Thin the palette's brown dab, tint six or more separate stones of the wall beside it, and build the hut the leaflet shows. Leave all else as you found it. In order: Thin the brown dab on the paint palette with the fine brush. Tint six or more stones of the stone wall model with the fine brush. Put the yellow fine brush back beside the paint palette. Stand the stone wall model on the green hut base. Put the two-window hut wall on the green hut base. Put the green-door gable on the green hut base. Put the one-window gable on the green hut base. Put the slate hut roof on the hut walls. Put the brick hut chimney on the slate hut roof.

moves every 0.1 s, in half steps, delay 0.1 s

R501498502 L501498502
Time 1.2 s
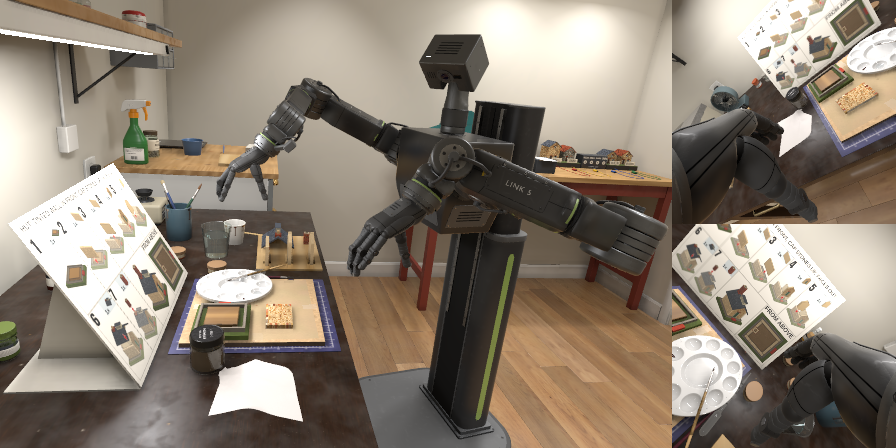C518 R451570504500600500405500468080t513490603i518589604m503590605r489590602l476588586e484516587 L523572423500600500595500532081t513510603i518411604m503410605r489410602l476412586e616551417

R501496502 L501496502
R501490502e499492498 L501490502e497490499
R502482504e499484498 L502480504e500482500
R502470504e499472498 L502470504e500470500
R502460504e499462498 L502460504e500460500
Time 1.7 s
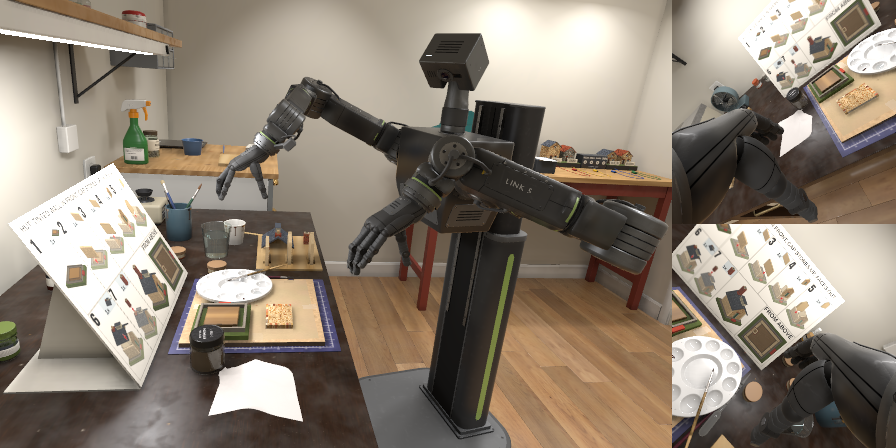C518 R451568504500600500405500468080t513490603i518589604m503590605r489590602l476588586e484514587 L523571423500600500595500532081t513510603i518411604m503410605r489410602l476412586e616549417

R502450504e499452498 L502448504e499450498
R501440502e499444498 L501438502e497442499
R501430502e502438499 L501430502e496438497
R501430502e502438499 L501430502e495438498
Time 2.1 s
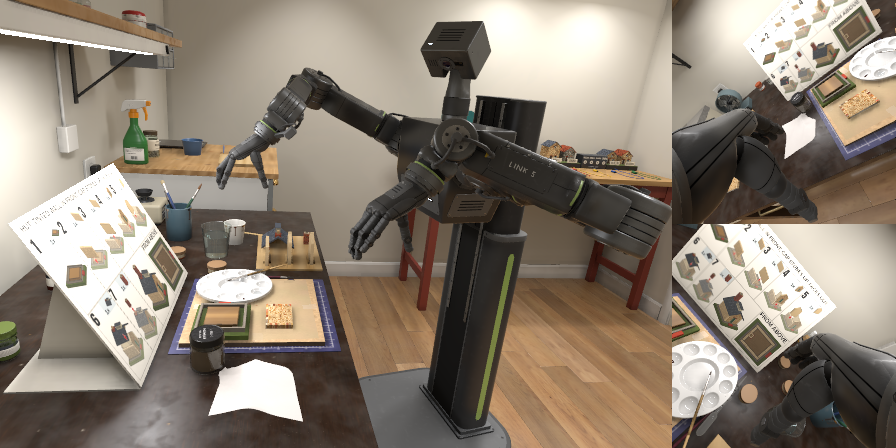C518 R451560504500600500405500468080t513490603i518589604m503590605r489590602l476588586e484505587 L523563423500600500595500532081t513510603i518411604m503410605r489410602l476412586e616541416

R502432504e502440499 L502432504e496440497
R502440504e499444498 L502438504e497442499
R502438504e499442498 L501438502e497440499
R502440504e499442498 L501438502e500438500
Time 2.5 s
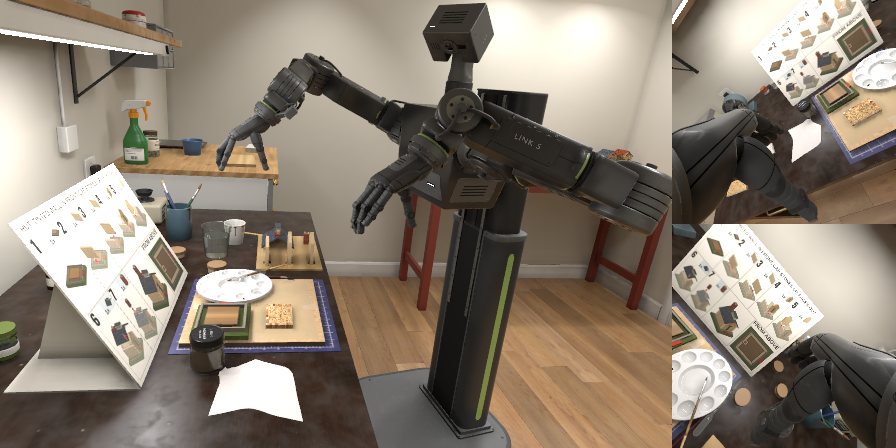C518 R451550504500600500405500468080t513490603i518589604m503590605r489590602l476588586e484496587 L523552423500600500595500532081t513510603i518411604m503410605r489410602l476412586e615532416

R501442502e499442498 L501440502e500440500
R501442502e499442498 L502440504e500440500
R501440502e499442498 L502440504e500440500
R502436504e499440498 L502438504e499438498
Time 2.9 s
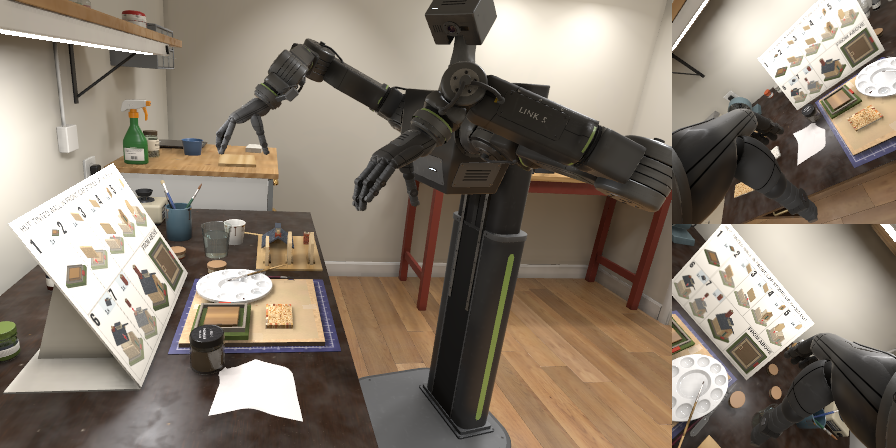C518 R451540504500600500405500468080t513490603i518589604m503590605r489590602l476588586e484486587 L523543423500600500595500532081t513510603i518411604m503410605r489410602l476412586e616522416

R502436504e500440500 L501436502e497438499
R502438504e499440498 L501438502e497438499
R502438504e499440498 L501438502e499438498
R502438504e499440498 L502438504e500438500
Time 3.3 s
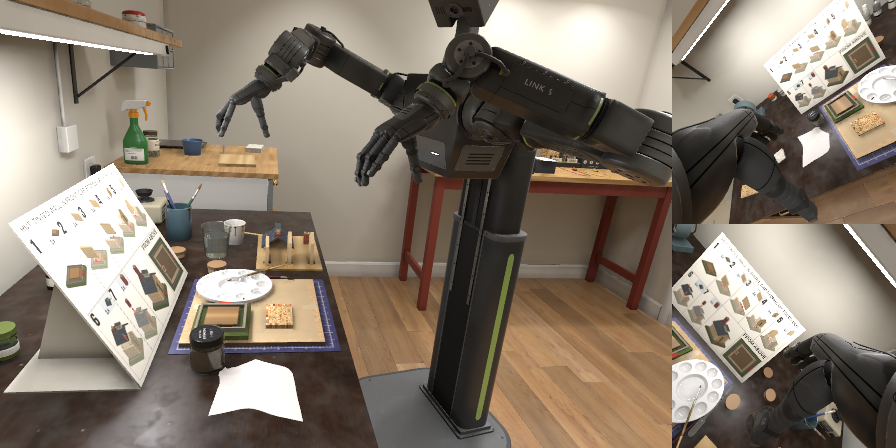C518 R451531504500600500405500468080t513490603i518589604m503590605r489590602l476588586e484477587 L523533423500600500595500532081t513510603i518411604m503410605r489410602l476412586e615513416

R502438504e499440498 L502436504e500438500
R504438503e499440498 L502436504e500438500
R501438502e499440498 L502438504e500436500
R501436502e501440497 L502436504e499436498
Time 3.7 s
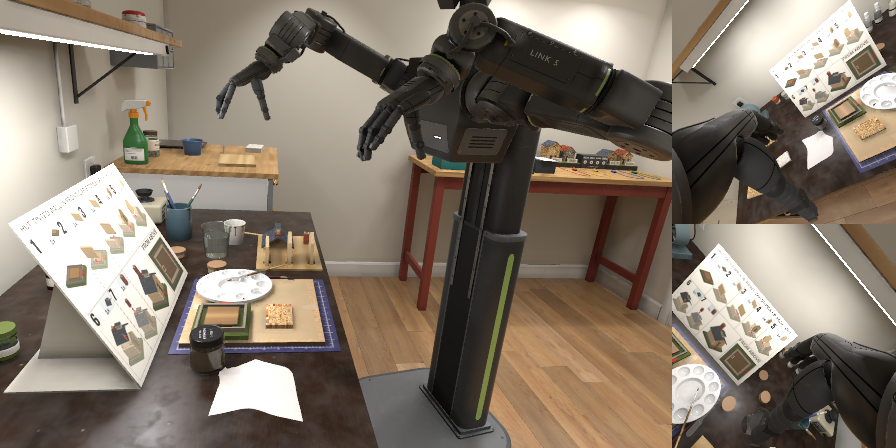C518 R451521504500600500405500468080t513490603i518589604m503590605r489590602l476588586e484467587 L523524423500600500595500532081t513510603i518411604m503410605r489410602l476412586e616503416

R501442502e501444497 L502442504e500442500
R502444504e499446498 L502444504e497446499
R502442504e499444498 L501442502e497444499
R502440504e499442498 L501438502e497440499
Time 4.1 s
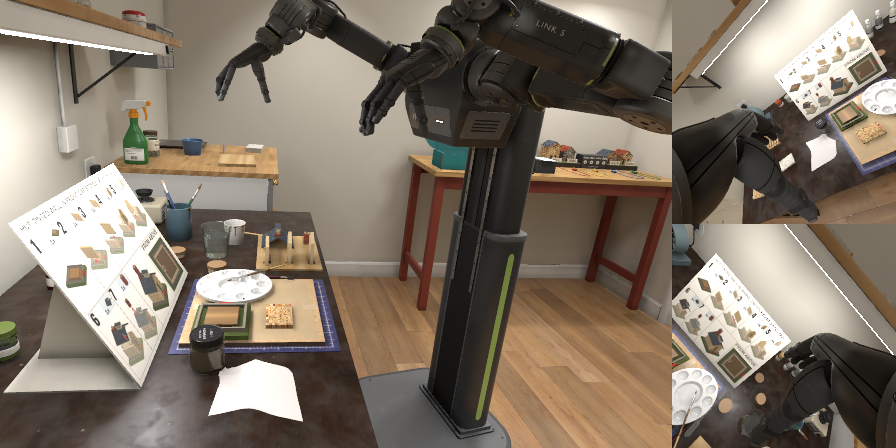C518 R451512504500600500405500468080t513490603i518589604m503590605r489590602l476588586e484458587 L523515423500600500595500532081t513510603i518411604m503410605r489410602l476412586e616494416

R502440504e499442498 L502438504e499438498
R502442504e499442498 L502440504e500440500
R502444504e499444498 L502442504e500440500
R502448504e499446498 L502448504e500442500
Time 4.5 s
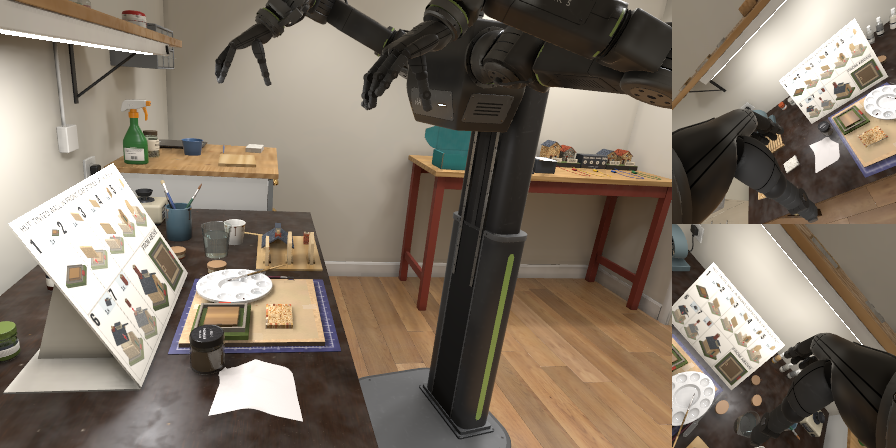C518 R451503504500600500405500468080t513490603i518589604m503590605r489590602l476588586e484449587 L523505423500600500595500532081t513510603i518411604m503410605r489410602l476412586e616485416

R502456504e496452497 L502456504e503448501
R502466504e498464496 L502468504e503460501
R502478504e499478498 L502478504e500474500
hold
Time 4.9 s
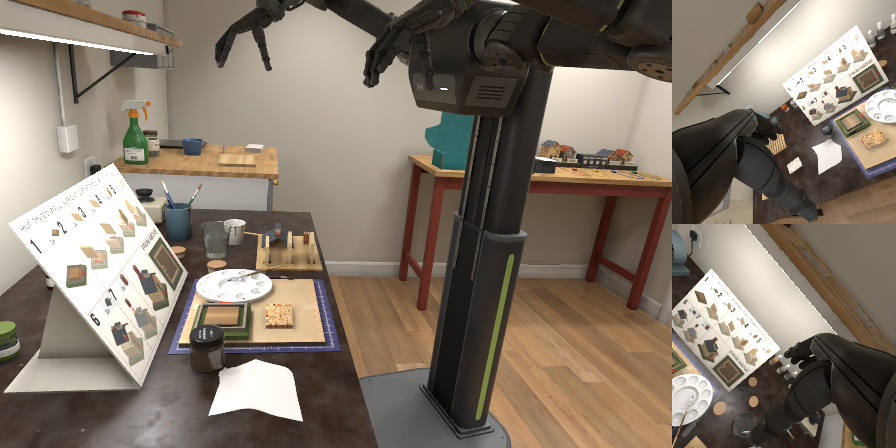C518 R451496504500600500405500468080t513490603i518589604m503590605r489590602l476588586e484442587 L523499423500600500595500532081t513510603i518411604m503410605r489410602l476412586e616478417

hold
hold
hold
hold
B502505501
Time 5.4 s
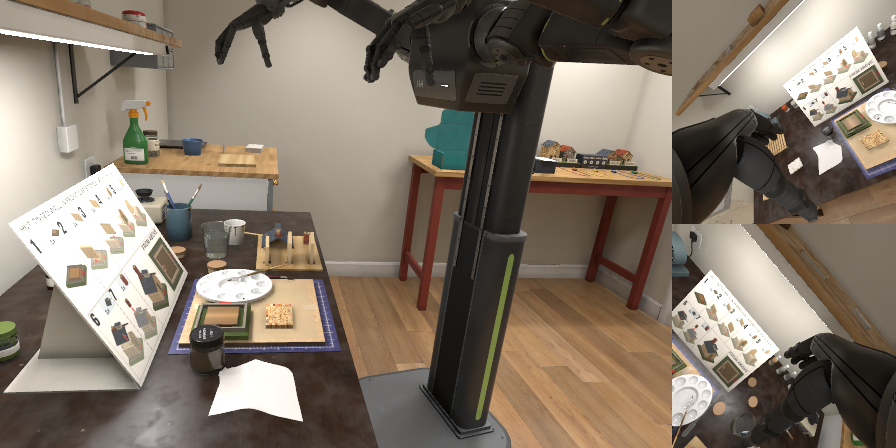C518 R451495504500600500405500468080t513490603i518589604m503590605r489590602l476588586e484442587 L523498423500600500595500532081t513510603i518411604m503410605r489410602l476412586e616477417

B506515502
B511525504
B515534506
L502504486 B518543507
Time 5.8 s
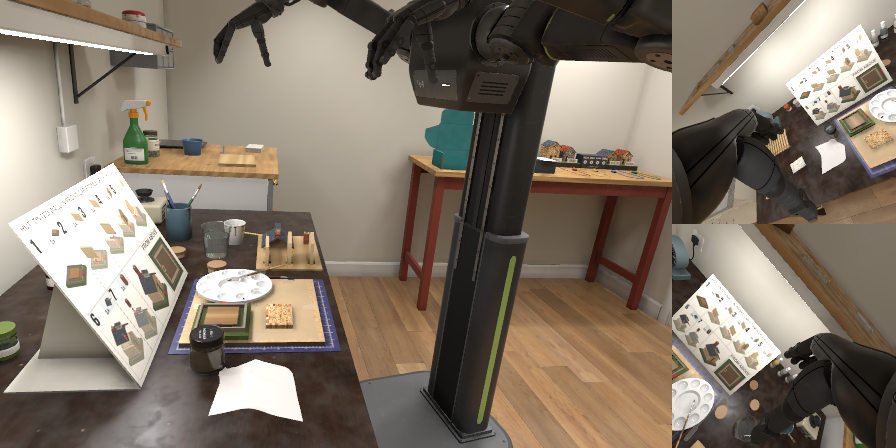C518 R451495496500600500406500467080t513490603i518589604m503590605r489590602l476588586e483442575 L524497416500600500594500533081t513510603i518411604m503410605r489410602l476412586e617477406

B520549508
R505498497 B522553509
B523556509
B523556509
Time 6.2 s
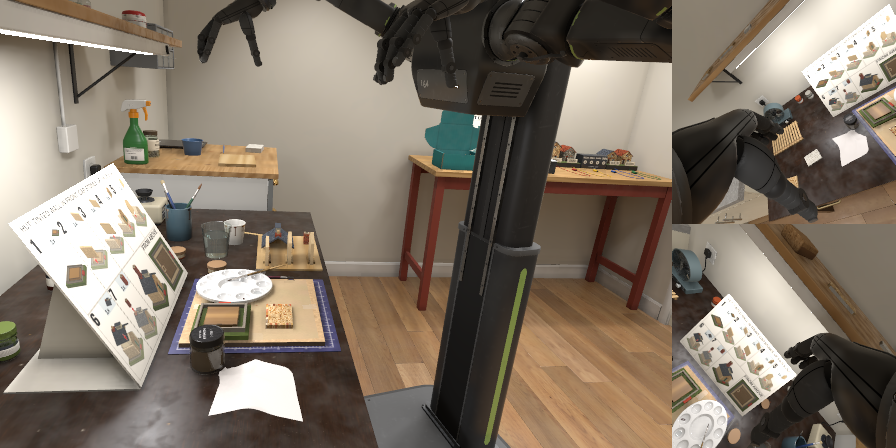C518 R451495468500600500406500465080t513490603i518589604m503590605r489590602l476588586e481442548 L525498389500600500594500535081t513510603i518411604m503410605r489410602l476412586e619477383

B523554509
B521550508
B519544507
B515536506
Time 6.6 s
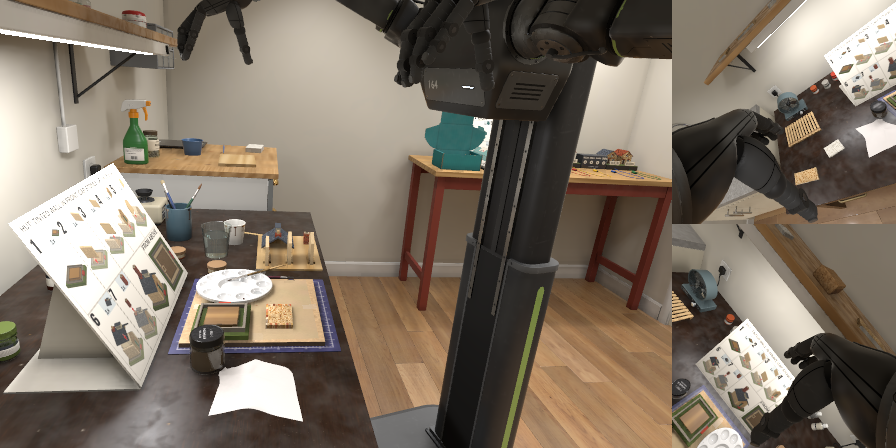C518 R451495442500600500407500463080t513490603i518589604m503590605r489590602l476588586e479442528 L528498365500600501593500537081t513510603i518411604m503410605r489410602l476412586e621477365

B511527505
B507518503
hold
hold
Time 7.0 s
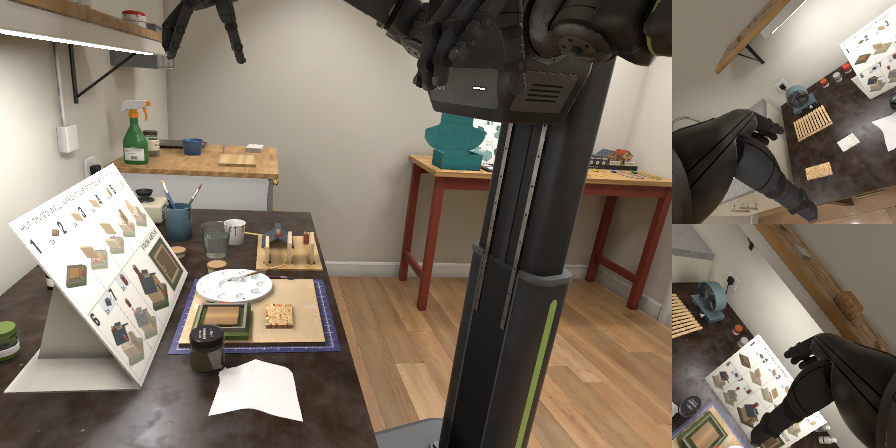C518 R452495426500600500408500461080t513490603i518589604m503590605r489590602l476588586e479441513 L530498351500600500592500539081t513510603i518411604m503410605r489410602l476412586e622477351

hold
hold
hold
hold
